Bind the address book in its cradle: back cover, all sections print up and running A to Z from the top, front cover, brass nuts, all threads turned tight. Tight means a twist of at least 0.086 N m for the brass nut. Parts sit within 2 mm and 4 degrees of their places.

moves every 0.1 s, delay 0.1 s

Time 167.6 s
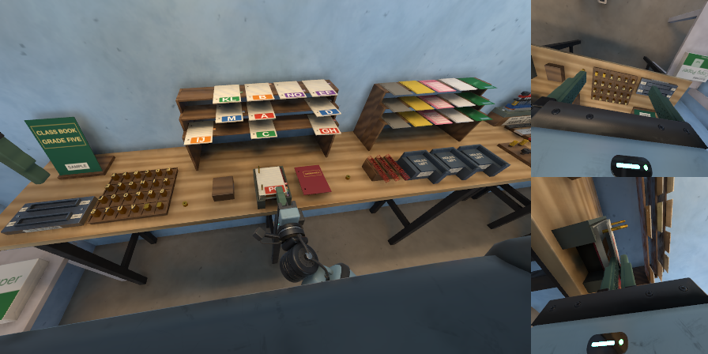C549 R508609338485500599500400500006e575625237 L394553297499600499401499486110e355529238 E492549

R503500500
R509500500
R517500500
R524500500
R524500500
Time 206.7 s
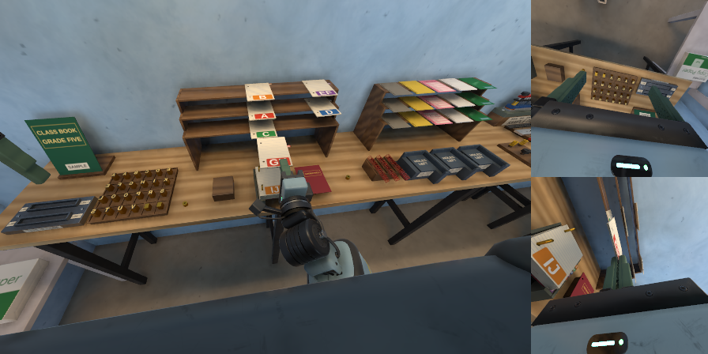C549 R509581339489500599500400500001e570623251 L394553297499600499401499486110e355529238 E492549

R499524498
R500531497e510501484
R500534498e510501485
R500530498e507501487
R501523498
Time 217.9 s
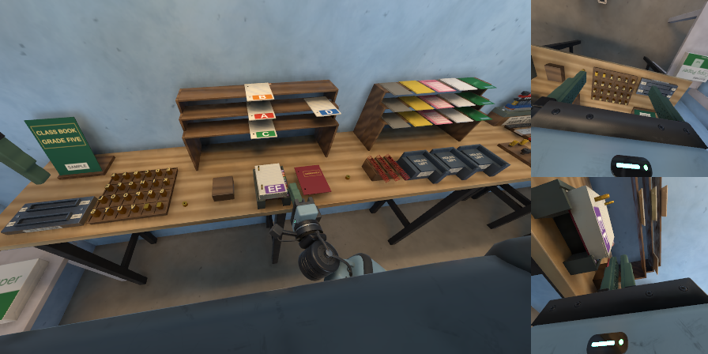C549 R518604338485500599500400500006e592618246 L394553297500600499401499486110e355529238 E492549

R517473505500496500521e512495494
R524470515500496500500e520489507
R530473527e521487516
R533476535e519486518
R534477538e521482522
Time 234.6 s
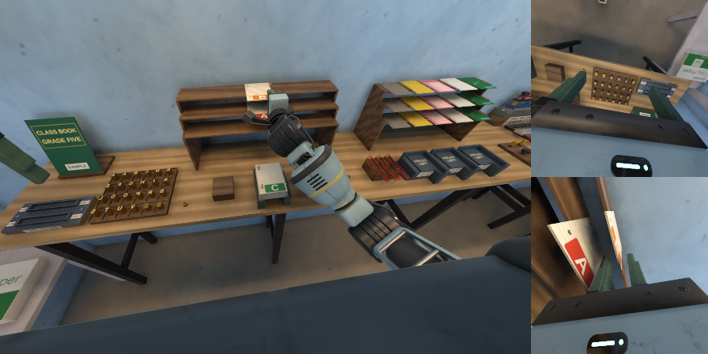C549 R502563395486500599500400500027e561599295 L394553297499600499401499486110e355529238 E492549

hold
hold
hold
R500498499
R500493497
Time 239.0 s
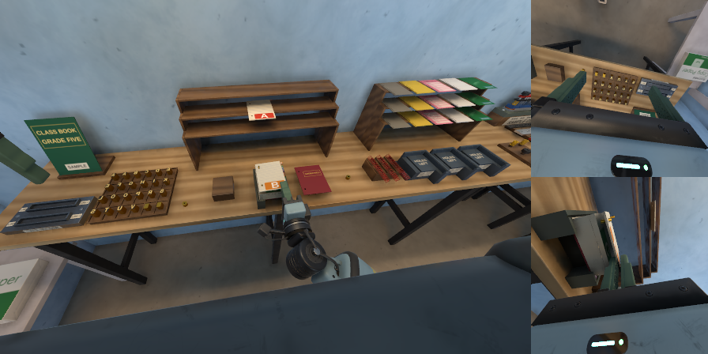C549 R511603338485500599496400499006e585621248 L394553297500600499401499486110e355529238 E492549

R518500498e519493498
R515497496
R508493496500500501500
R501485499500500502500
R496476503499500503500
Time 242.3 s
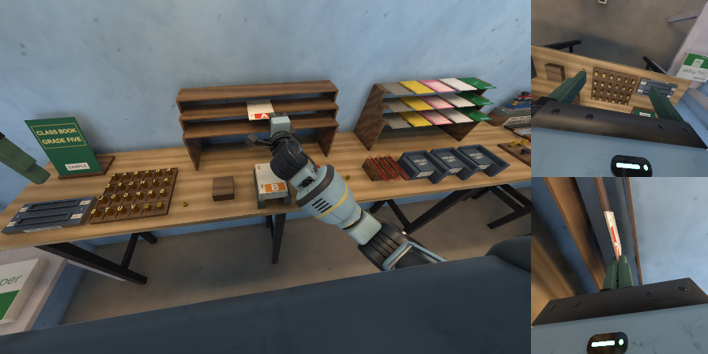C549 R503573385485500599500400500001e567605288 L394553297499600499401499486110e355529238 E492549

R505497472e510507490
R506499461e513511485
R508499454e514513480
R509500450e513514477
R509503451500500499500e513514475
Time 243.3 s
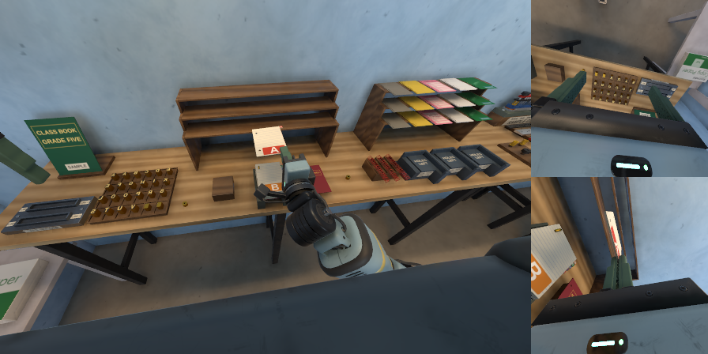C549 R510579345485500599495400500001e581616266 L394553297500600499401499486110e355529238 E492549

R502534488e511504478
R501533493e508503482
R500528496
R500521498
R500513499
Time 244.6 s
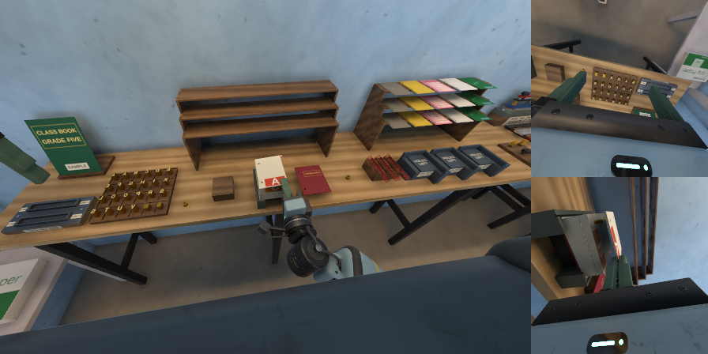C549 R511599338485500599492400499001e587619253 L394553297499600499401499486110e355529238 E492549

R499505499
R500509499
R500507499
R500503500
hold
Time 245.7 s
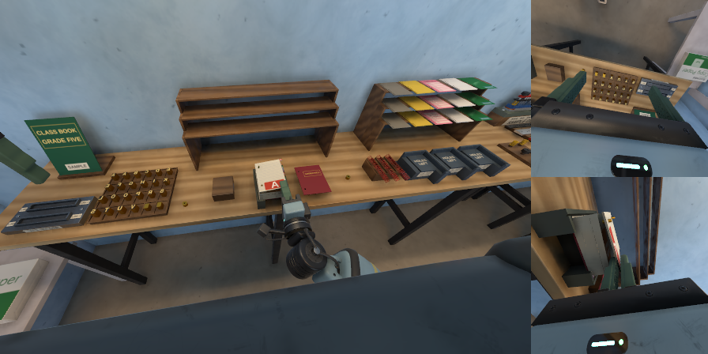C549 R511602338485500599491400499006e587619251 L394553297499600499401499486110e355529238 E492549

R507500500
R514500500500500501500e516494499
R524500498499500502500e525490496
R534500495499500502500e532488488
R544502492499501504500e533489469
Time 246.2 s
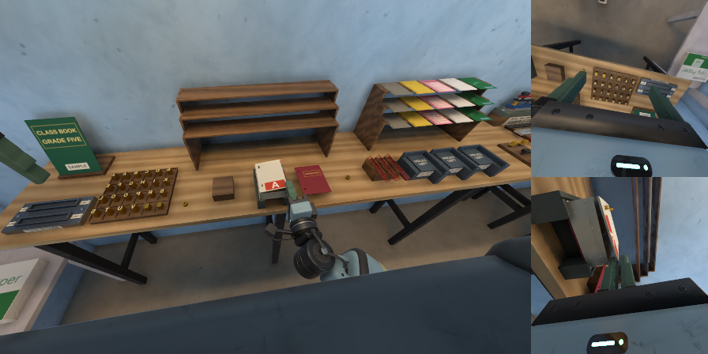C549 R516602338485500599492400499006e593617250 L394553297500600499401499486110e355529238 E492549

R550504490499501506521e530489453
R551511494500501505500e522490448
R550521501500501503500e512492450
R544527507500501502500e498499456
R537527510e485505463
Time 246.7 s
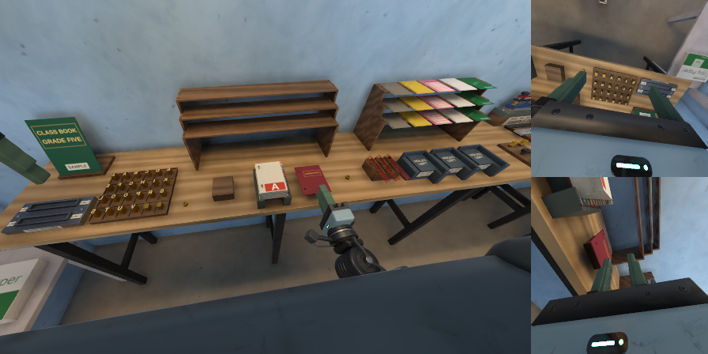C549 R539606335485500599499400500027e606611228 L394553297500600499401499486110e355529238 E492549

R526522508e480508473
R516513505e482507482
R507507502e489504491
Re496502497
R500500500
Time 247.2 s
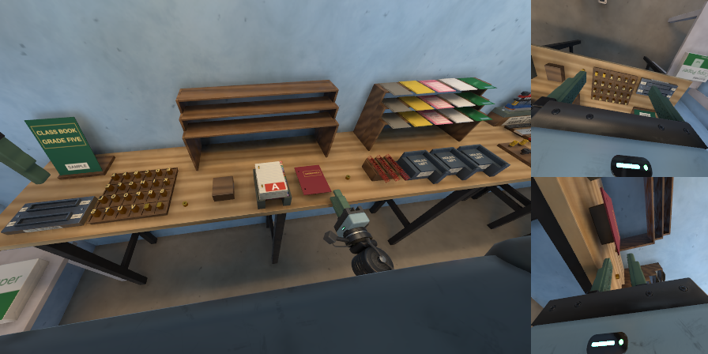C549 R554616338486500599500400500027e599614216 L394553297500600499401499486110e355529238 E492549

R500500500
hold
hold
R499500505
R498499512e495505510
R497499517e491507513
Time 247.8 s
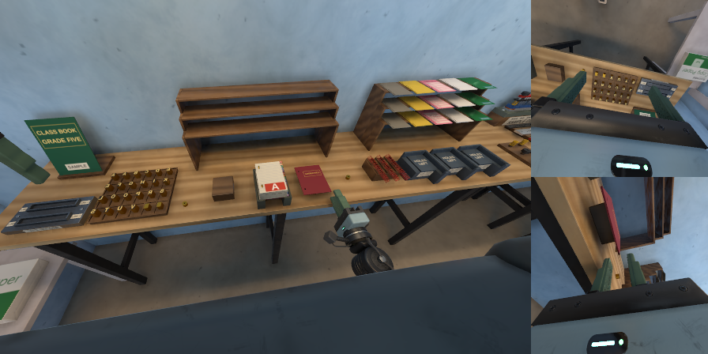C549 R554616339486500599500400500027e599614216 L394553297499600499401499486110e355529238 E492549

R496500519e489508515
R496500518e491507514
R498500514e494505511
hold
R500500502
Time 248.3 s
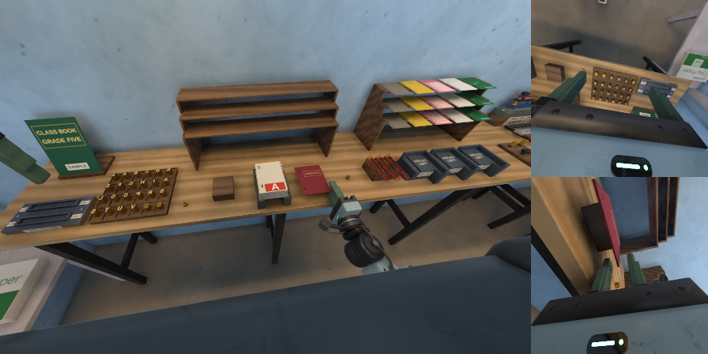C549 R553616348486500599500400500027e594618224 L394553297499600499401499486110e355529238 E492549

hold
R500500500500500500472
hold
hold
hold
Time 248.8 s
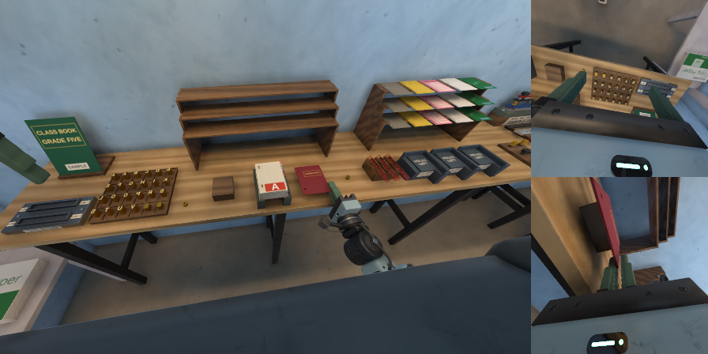C549 R553616348486500599500400500002e594618224 L394553297499600499401499486110e355529238 E492549

hold
hold
R500497500
R500490500e503499502
R500479500e506498504
R500467501e512495509
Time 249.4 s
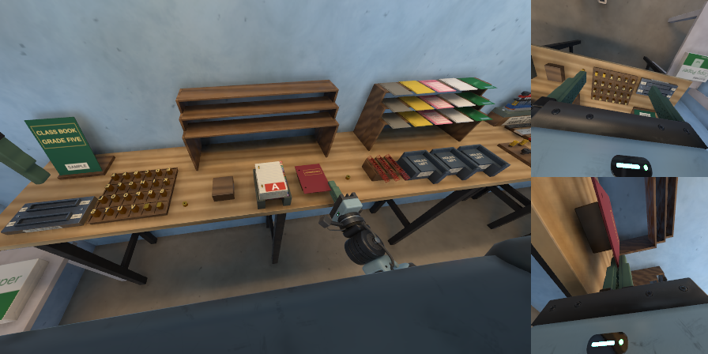C549 R553613348486500599500400500001e595618224 L394553297499600499401499486110e355529238 E492549

R498464501
R492468499
R480479497
R465490495e480511510
R453497492e465517507
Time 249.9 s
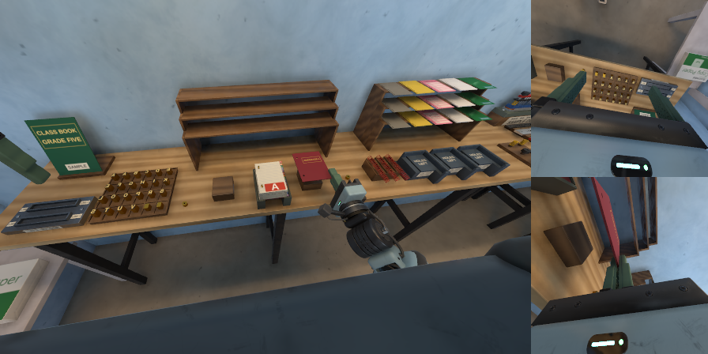C549 R548599348486500599500400500001e599616231 L394553297499600499401499486110e355529238 E492549

R447500491e456518504
R447500491e455515502
R452500492501499500500e458511501
R464502494e468507499
R480506497e482504497
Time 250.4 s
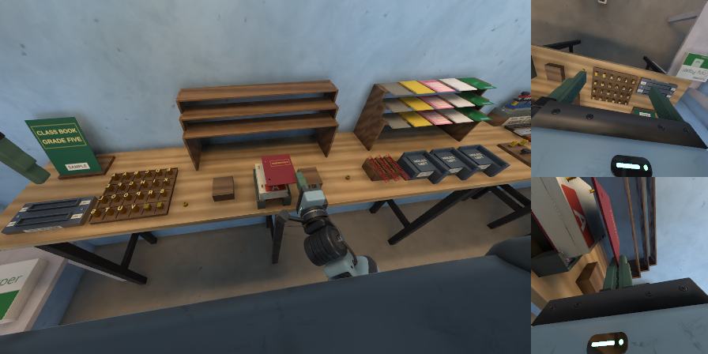C549 R522599344486500599500400500001e577624233 L394553297499600499401499486110e355529238 E492549

R491506498e492501497
R497504499
hold
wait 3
R501501500
R501503500
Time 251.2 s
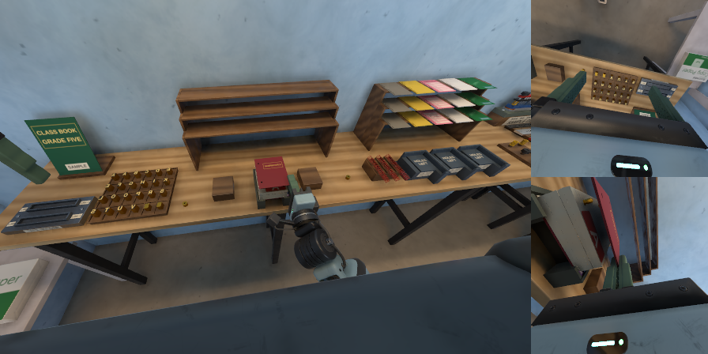C549 R517601343486500599500400500001e572625232 L394553297499600499401499486110e355529238 E492549

R501507500
R500509500
R500509500
R499508499
R500505500
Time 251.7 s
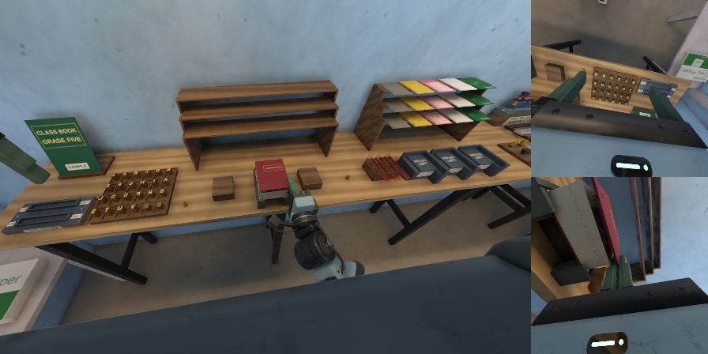C549 R517604343485500599500400500001e571625230 L394553297499600499401499486110e355529238 E492549

R500502500
hold
hold
R500500500500500500514
hold
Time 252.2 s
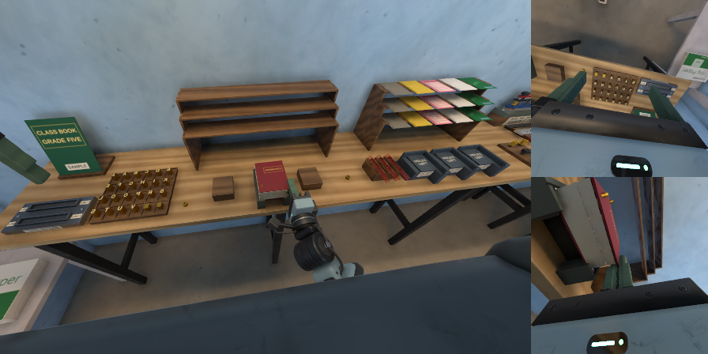C549 R517605343486500599500400500002e571625229 L394553297499600499401499486110e355529238 E492549

hold
hold
R503500499
R510500498
R515496499499500499500
R517488500498499498500e525495511
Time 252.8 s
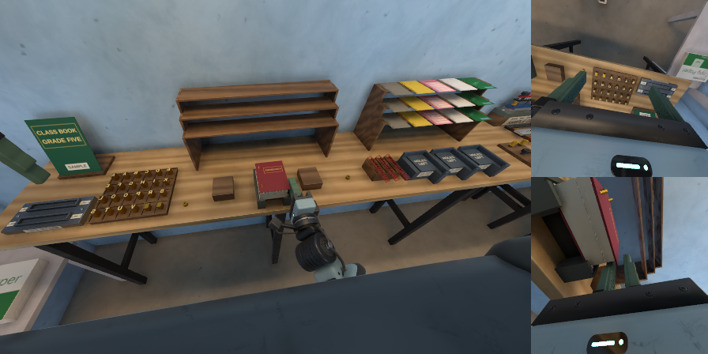C549 R518605342486500599500400500015e573625229 L394553297500600499401499486110e355529238 E492549

R517481502496497496500e535492523
R517479505493495494500e542487533
R517482507491493492517e547480539
R517488508489491490500
R518493509488491488500
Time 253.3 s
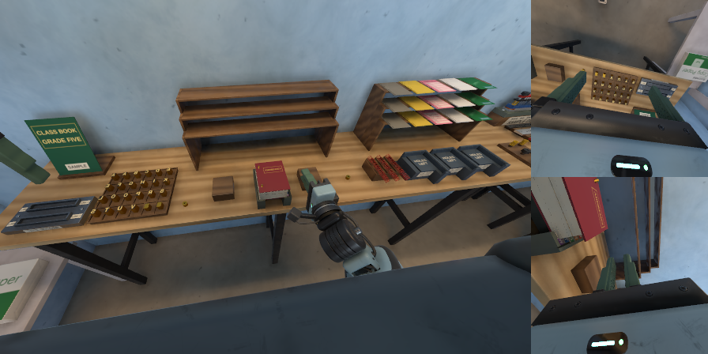C549 R527597343480509598493401507015e592619241 L394553297500600499401499486110e355529238 E492549

R518495509488491488500
R517496509488490489500
R518496509488490489500
R518497509488491489500
R517497508487491489500
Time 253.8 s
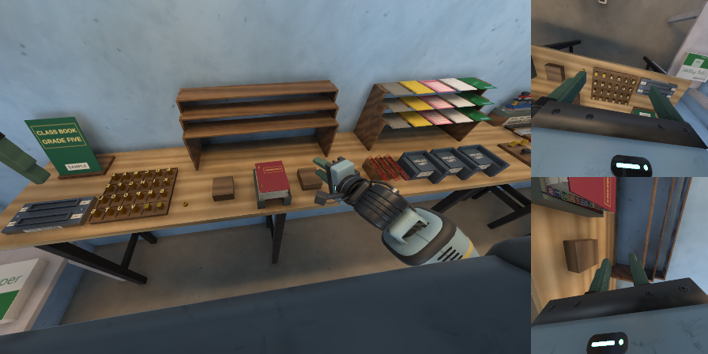C549 R537593348468537587467409526032e614600259 L394553297499600499401499486110e355529238 E492549

R517498508487490489500
R518500508488490489500
R518502507488491490500
R517502506488491490500
R517503507488490489500
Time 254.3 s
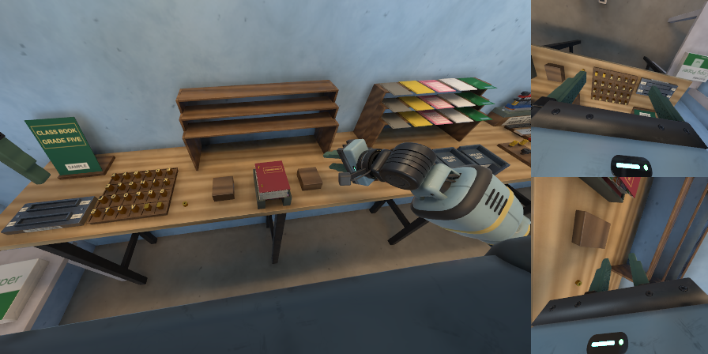C549 R547593353465562570444426538032e624581269 L394553297499600499401499486110e355529238 E492549

R517504507488490489500
R517505507488490489500
R517506507488490488500
R517506507488491489500
R518507506488491489500
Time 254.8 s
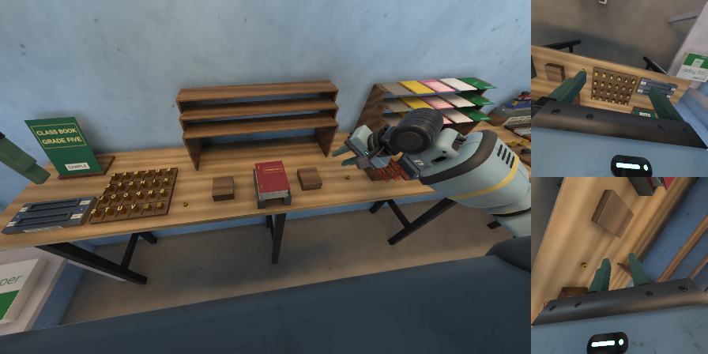C549 R556595356469582548424449540032e623574277 L394553297499600499401499486110e355529238 E492549

R519508506488491488500
R518507507488491488500
R518507507488491488500
R518508507488490489500
R518510507489491489500
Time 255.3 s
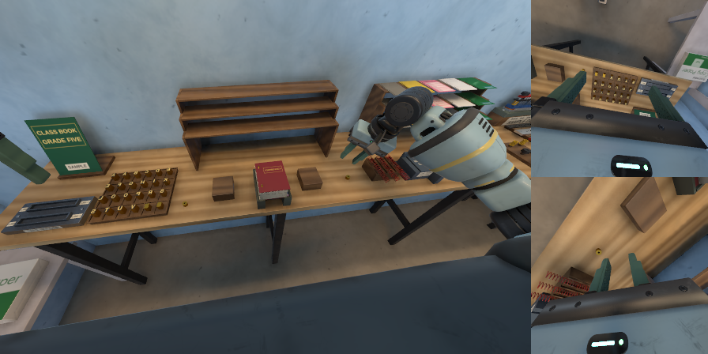C549 R565598359480595525411472535032e617571287 L394553297499600499401499486110e355529238 E492549

R518513506490491489500
R516518505491492490500
R514523505492494492500
R510529503494496494500
R504533501
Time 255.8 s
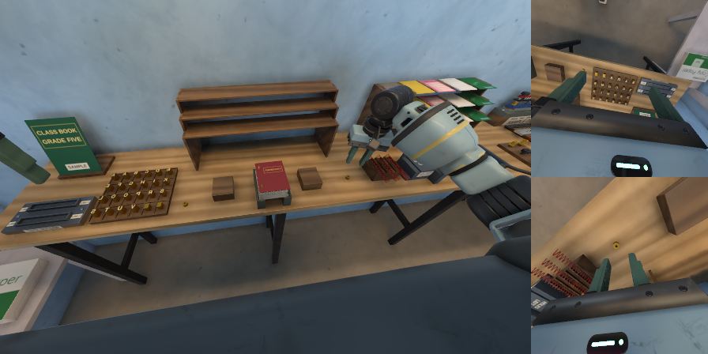C549 R575607363497600502403497522032e609569294 L394553297499600499401499486110e355529238 E492549

R501531500
R500524499
R500514500
R500506500
hold
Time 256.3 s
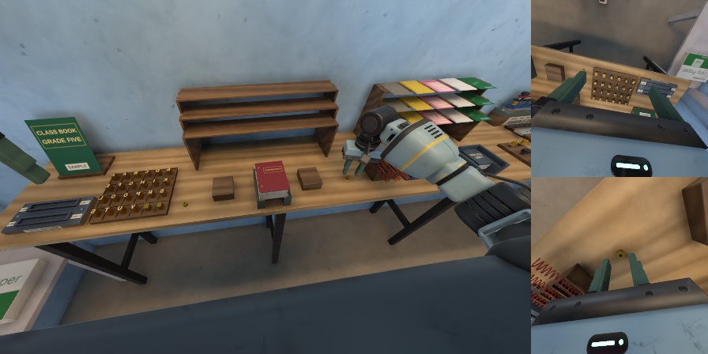C549 R576621363500600500402500521032e608574293 L394553297499600499401499486110e355529238 E492549

hold
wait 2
R498503498
R496506497
R497509498
R499509499
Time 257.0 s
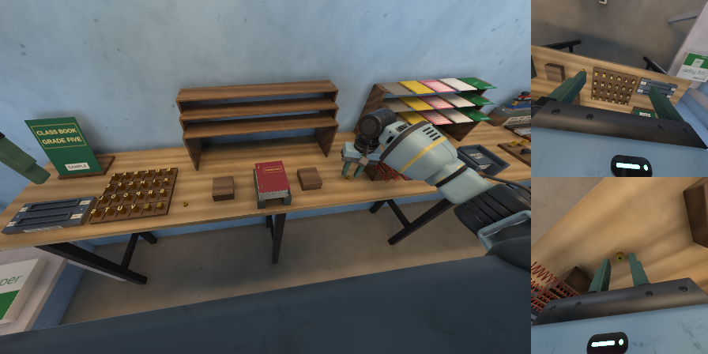C549 R575622362500600500402500521032e608575293 L394553297499600499401499486110e355529238 E492549

R500506499
hold
hold
R500500500500500500468
hold
hold
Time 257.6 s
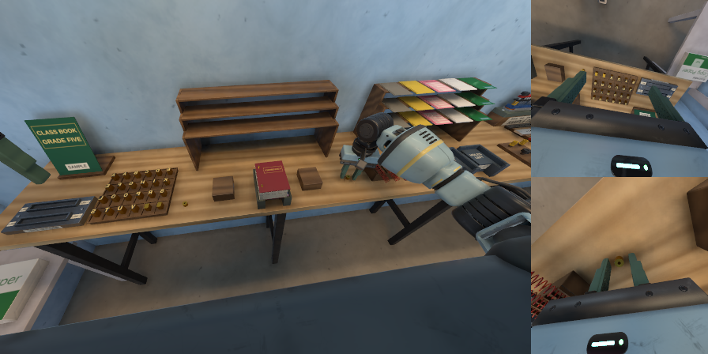C549 R575625362500600500402500521031e607576293 L394553297499600499401499486110e355529238 E492549

hold
R500498500
R500493501
R500485501e503491503
R500471500
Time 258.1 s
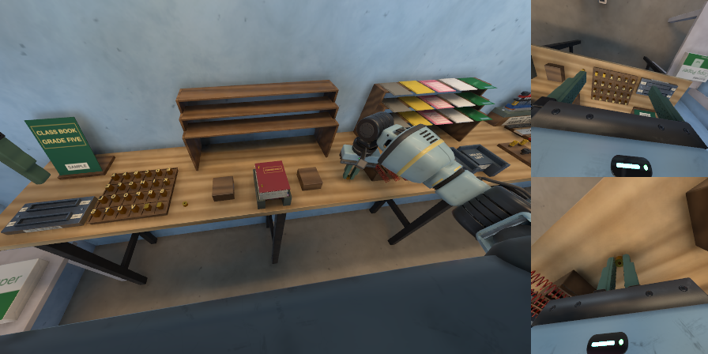C549 R575623362500600500402500521014e607575293 L394553297499600499401499486110e355529238 E492549

R499459500500499500500
R493454498500496500500
R485458496499493500500e498481509
R474470493499488500500e496482510
R466483490500484500500e494486509
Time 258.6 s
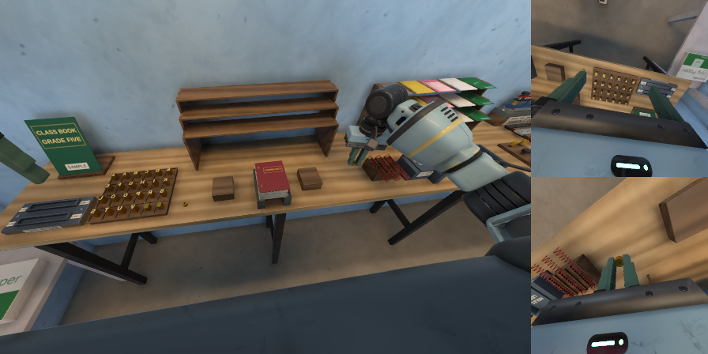C549 R572603361500600500401500515014e608567296 L394553297499600499401499486110e355529238 E492549

R462492487500482500500e492490509
R460494487500482500500e490490510
R459497487499481500500e487491511
R459496488500481501500e484494512
R459495487500481501500e482495512
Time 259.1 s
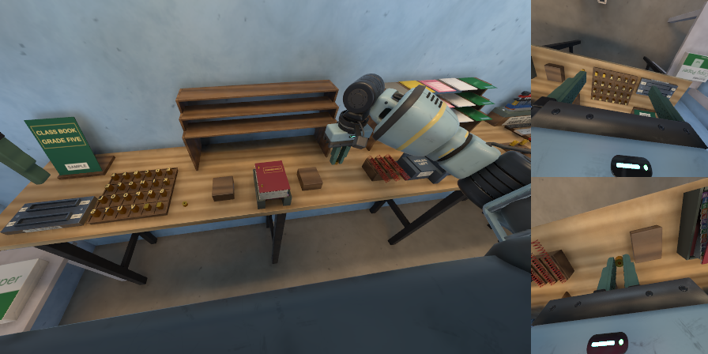C549 R552598355501600500401501483014e603561302 L394553297499600499401499486110e355529238 E492549

R459496487500481500500e481491512
R460495487500481500500e479491512
R460495487500481501500e477496512
R460496487499481501500e475499512
R460496488500481500500e474493512
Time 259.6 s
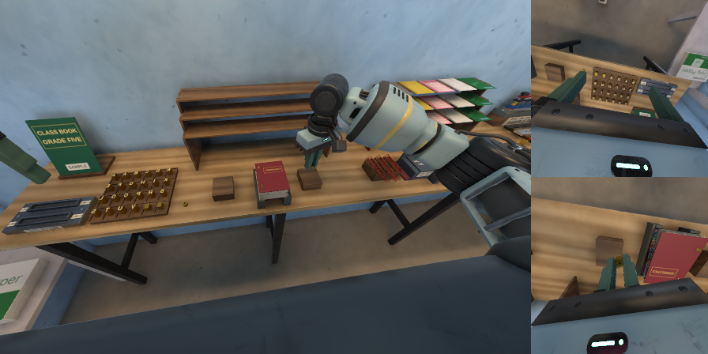C549 R532596349500600500412501452014e593558308 L394553297499600499401499486110e355529238 E492549

R459495488500481500500e473487511
R459495487500481501500e471489510
R460496487500481501500
R461497488500482500500
R465496489500484500500
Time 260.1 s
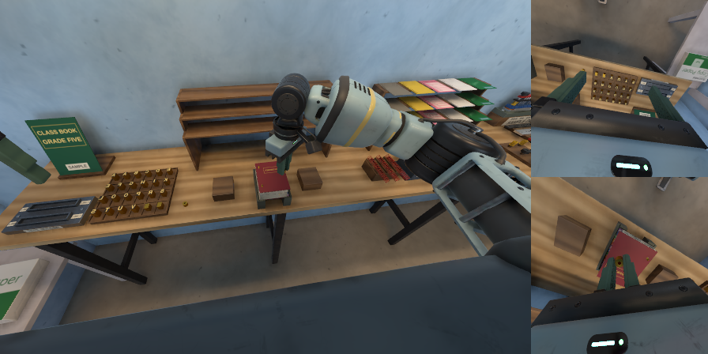C549 R510594342500600500434500425014e578554314 L394553297499600499401499486110e355529238 E492549

R471498491500486500500
R482504494500491500500
R492509497500496500500
R498507499
hold
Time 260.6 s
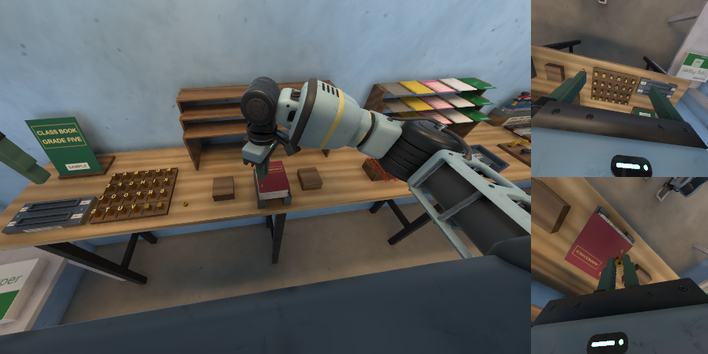C549 R495594338501600500455500411014e567554316 L394553297499600499401499486110e355529238 E492549

R500500500
R500500500
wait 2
R499505499
R499510498
R499513498
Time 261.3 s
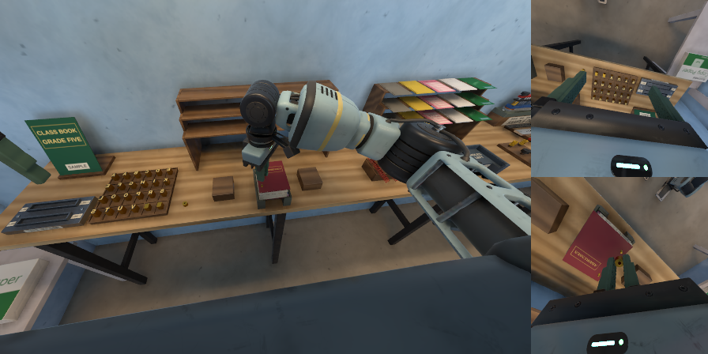C549 R495596338500600500455500411014e567555316 L394553297499600499401499486110e355529238 E492549

R499512498
R499511499
R500508499
R500507500
R500506500
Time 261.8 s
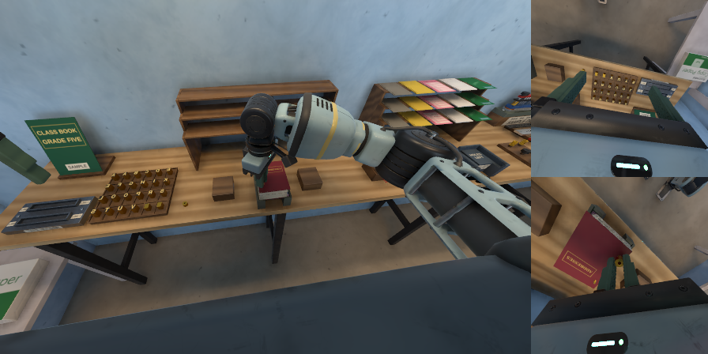C549 R494602337500600500455500411014e567558315 L394553297499600499401499486110e355529238 E492549

hold
R500501500
hold
hold
R500500499500522500500e501499500
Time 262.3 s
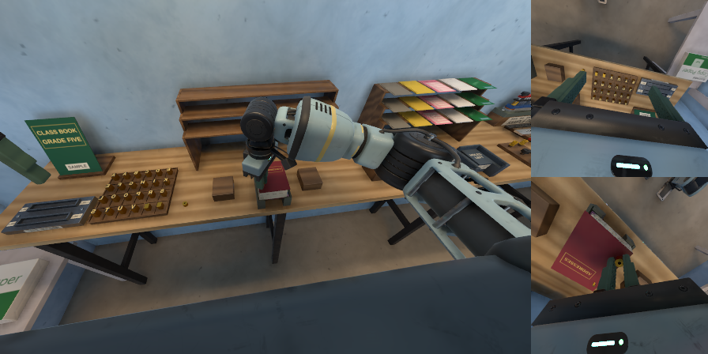C549 R494603337500600500455500411014e567559315 L394553297500600499401499486110e355529238 E492549

R500500499500545500500
R500500499500554500500
R499499499500555500500
R499499499500555500500
R499500499500555500500e498505499
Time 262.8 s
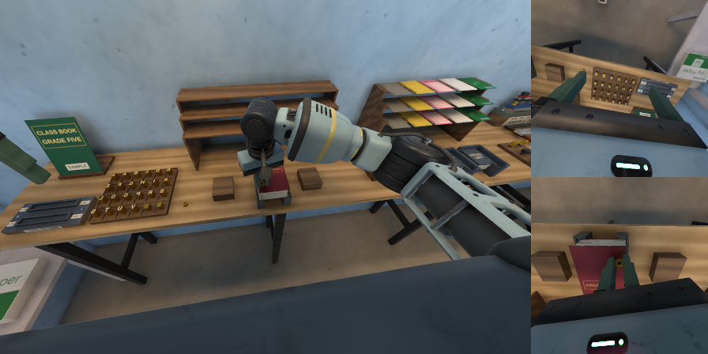C549 R494603337500600500404500473014e566561314 L394553297499600499401499486110e355529238 E492549

R499499499500555500500
R498499499500555500500
R498499499500556500500
R498499499500555500500e497506499
R498499500500555500500
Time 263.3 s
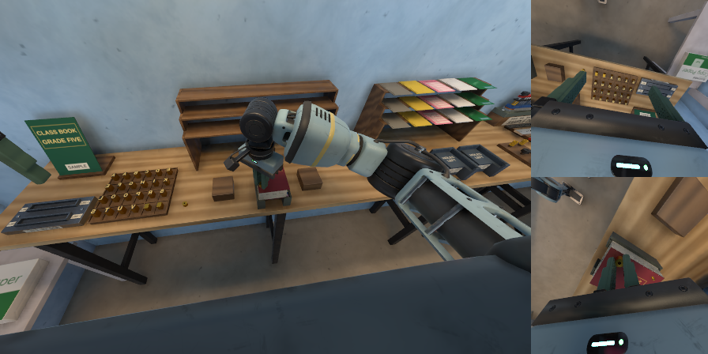C549 R494603337500600500427500568014e565565313 L394553297499600499401499486110e355529238 E492549

R498499500500551500500
R498500500500533500500
hold
hold
hold
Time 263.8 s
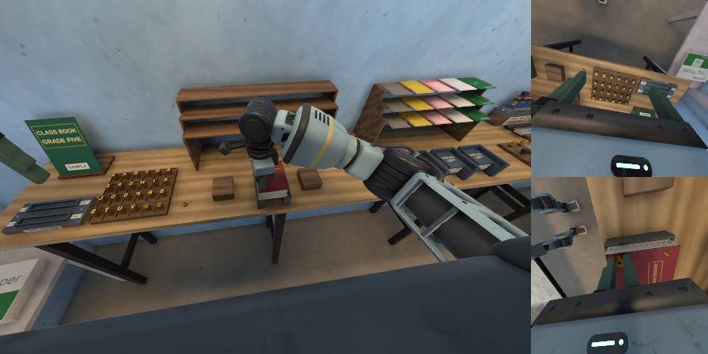C549 R494603337501600500478500598014e564568313 L394553297499600499401499486110e355529238 E492549

R498500500499477501510e504485504
R498500500499454501500
R500499500500444501500e505485504
R500500500500444501500
R500499501500444501500
